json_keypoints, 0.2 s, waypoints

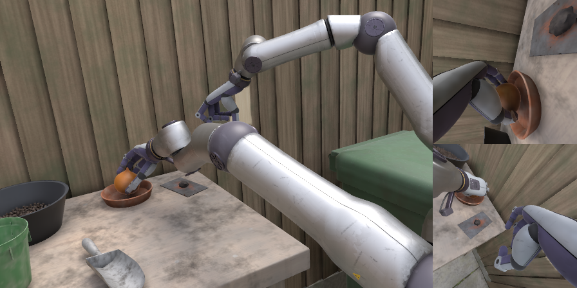R 634 -187 166, 0 1 -100, 100 9 0, 18, tips 17 23 115, 26 80 114, 5 36 98, -11 31 88. L 824 30 49, 53 46 -71, -75 64 -14, 66, tips 17 -8 136, 26 -90 138, 6 -91 138, -15 -85 134. Camera -14 672 448, 59 -75 -29, -80 -59 -9
{"right": {"points": [634.6, -188.1, 285.6, 615.3, -188.4, 165.6, 653.6, -184.9, 165.6], "thumb": [17.3, 23.2, 115.4], "index": [25.8, 80.3, 113.8], "middle": [5.5, 36.0, 98.0], "ring": [-10.9, 30.7, 87.8]}, "left": {"points": [760.5, -25.5, 134.5, 791.5, 57.8, 43.2, 856.2, 2.5, 55.1], "thumb": [16.6, -8.0, 136.5], "index": [26.0, -89.5, 137.9], "middle": [5.5, -91.4, 138.0], "ring": [-14.8, -84.7, 133.8]}}

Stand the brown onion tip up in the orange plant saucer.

{"right": {"points": [635.2, -187.9, 284.8, 615.0, -189.3, 164.9, 653.8, -185.6, 164.7], "thumb": [17.3, 22.4, 116.2], "index": [26.2, 79.4, 113.7], "middle": [5.5, 36.1, 97.8], "ring": [-10.9, 30.8, 88.0]}, "left": {"points": [760.5, -26.7, 125.7, 796.5, 53.2, 36.1, 851.1, 7.1, 46.1], "thumb": [16.4, -22.0, 135.6], "index": [25.0, -81.3, 137.1], "middle": [5.5, -86.0, 137.2], "ring": [-15.0, -84.6, 133.8]}}
